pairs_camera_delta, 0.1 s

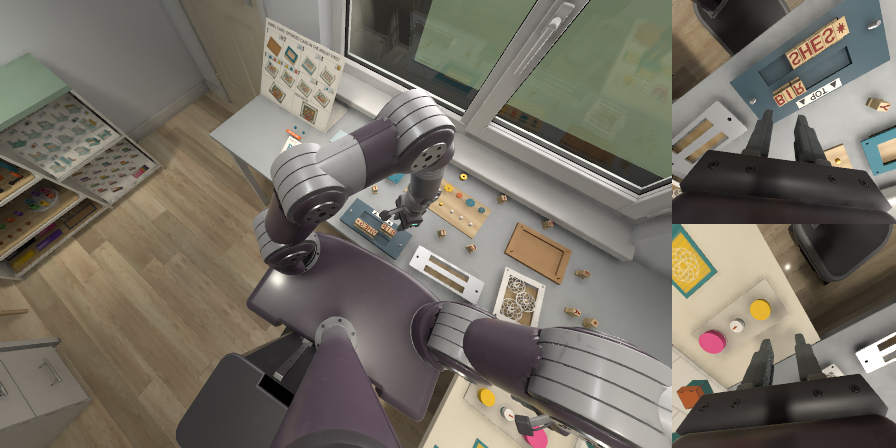R 452 418 574, 0 37 93, -50 -81 32, 32. L 220 -4 770, -1 36 93, -17 -92 36, 32. Base. Camera 815, 0 -36 -93

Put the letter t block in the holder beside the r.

R: position x=+1 y=-1 z=+0 rotation rx=-0.1 ry=+0.0 rz=+0.0 | L: position x=+1 y=-1 z=+1 rotation rx=-0.1 ry=-0.1 rz=+0.0 | base forward=+4 left=-41 turn_left=+6.1
